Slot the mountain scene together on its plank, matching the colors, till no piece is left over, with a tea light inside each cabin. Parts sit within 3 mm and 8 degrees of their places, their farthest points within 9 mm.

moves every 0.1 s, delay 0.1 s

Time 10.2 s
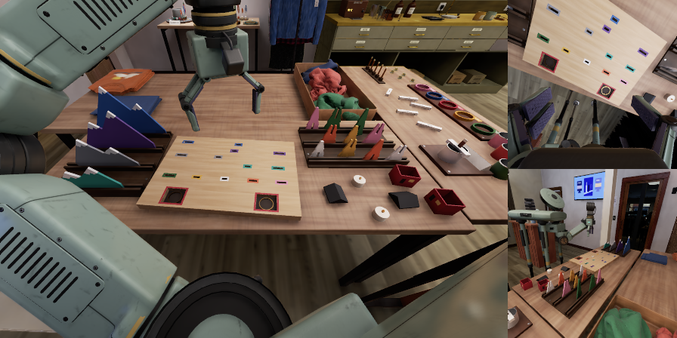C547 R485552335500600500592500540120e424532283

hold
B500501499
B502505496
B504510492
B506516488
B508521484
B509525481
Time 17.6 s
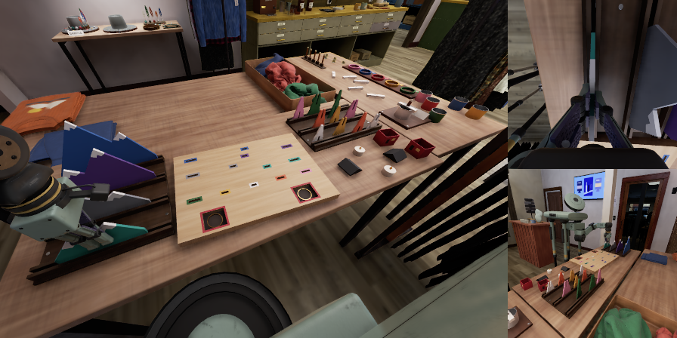C547 R416595290500600500460500592005e419549202

R523475515500501500500
R533481522
R541487526500501500500
R545492528e488491536
R546494529501501500500e486496541
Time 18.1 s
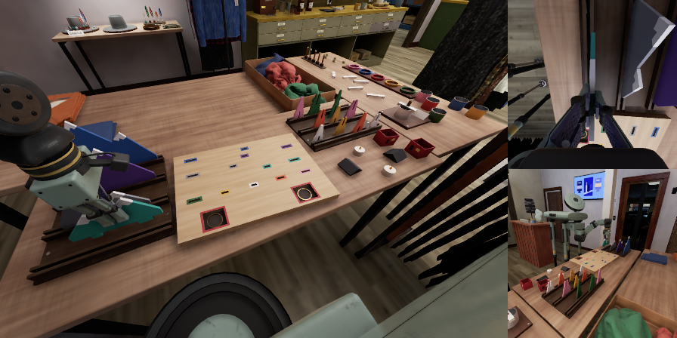C547 R432584301499600499461500592005e416540216

R545496529501501499500e485502547
R545497528500501499500e490496548
R545498528500501499500e497489548
R546498529e498494554
R546499530501501499500e497505560
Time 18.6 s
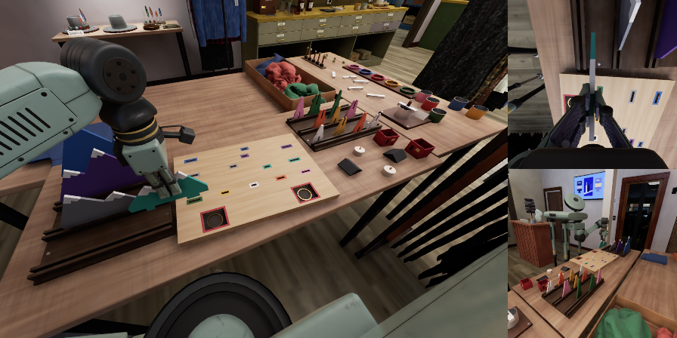C547 R454583314499600499463500593005e412537236

R545500529501502499500e501505560
R546500529e509498558
R546500529501501500500e513500559
R546500529501501500500e517502559
R545501529e520508559
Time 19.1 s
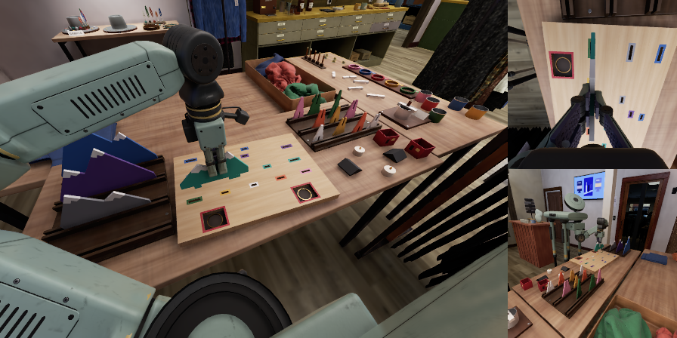C547 R479582330500600500465500594005e415537269

R545502529500501499500e525504553
R546503530e530498548
R546503529501501500500e533496543
R545504528502502500500e532509545
R543507528e533512542
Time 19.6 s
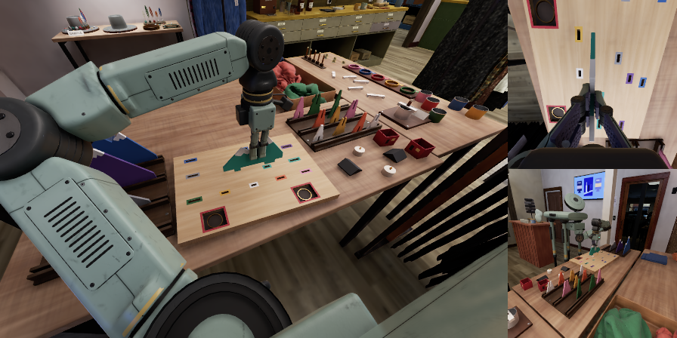C547 R503583346499600499466501594005e430538297

R540511526
R532512521
R521513514501501499500
R510512508
R503509503
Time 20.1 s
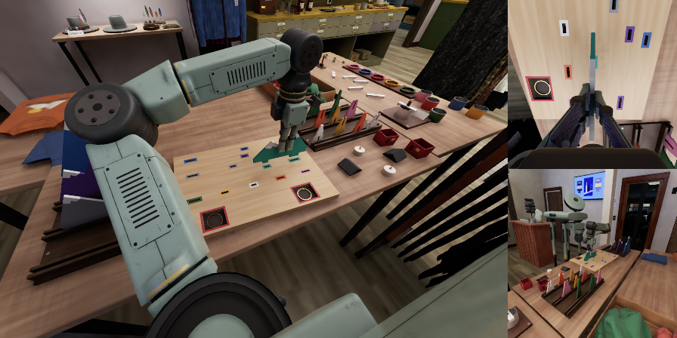C547 R523590358500600500468500595005e445543315

R501504501500500500500
R500501500
hold
hold
hold
hold
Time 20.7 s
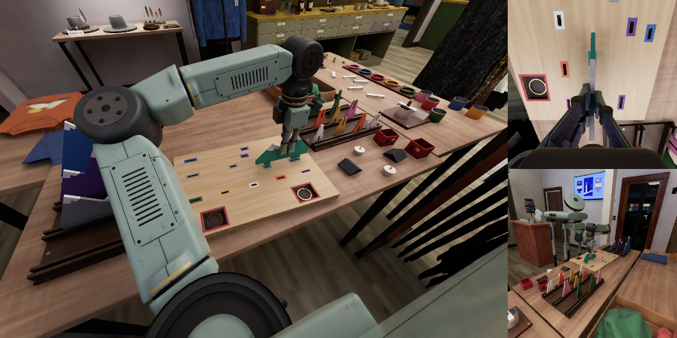C547 R523591359500600500468500595005e445543315

hold
R500502500
R499504500499500500500
R499505500
R500505500
R501505500
R500506500
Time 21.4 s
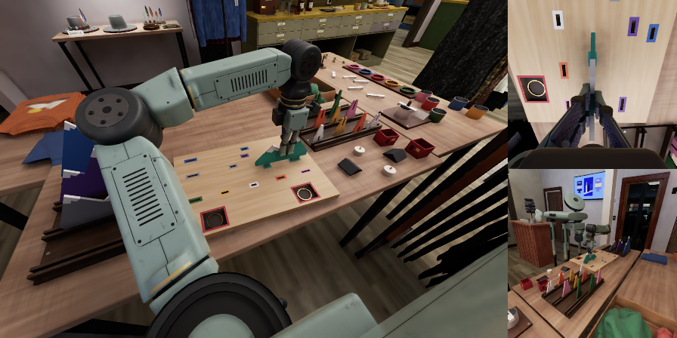C547 R523594359500600499468501595005e445544316

R500506500
R500507500
R500506500
R500505500
hold
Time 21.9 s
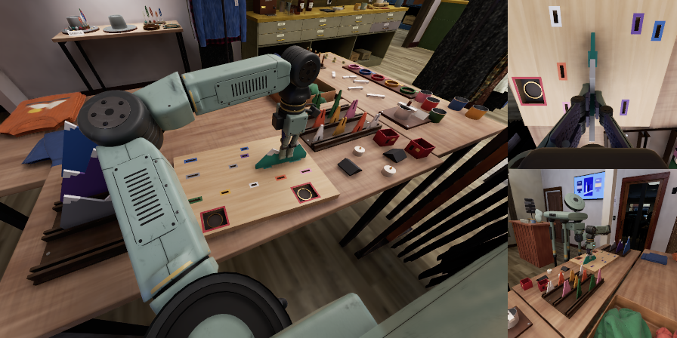C547 R523596359500600499468501595005e445545316

R500502501
hold
hold
R500501500
R500500500500499500516
hold
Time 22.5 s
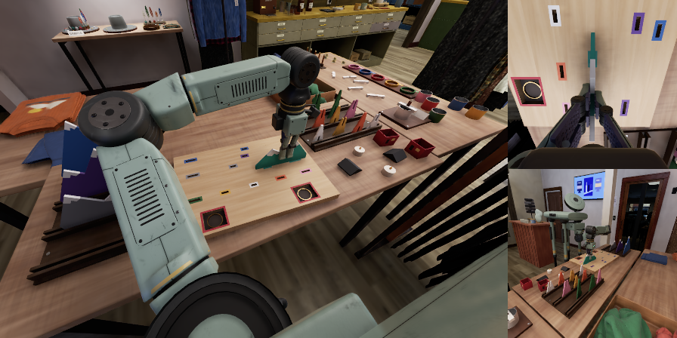C547 R523597359500600499468501595005e445545316

R500500500500500500500
hold
hold
hold
R500498500
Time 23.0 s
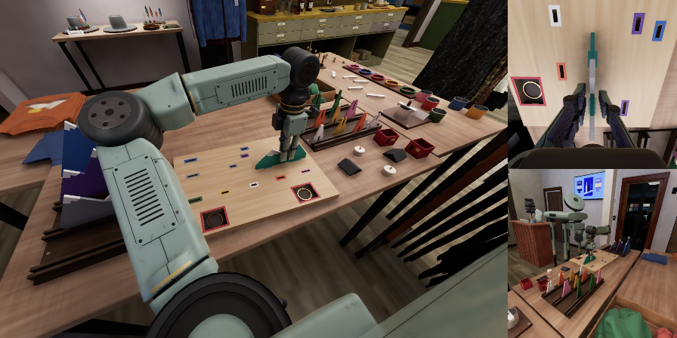C547 R523597359500600499468501595022e445545316

R498489500
R495478498
R485468494
R474463489
R463467485500499500500
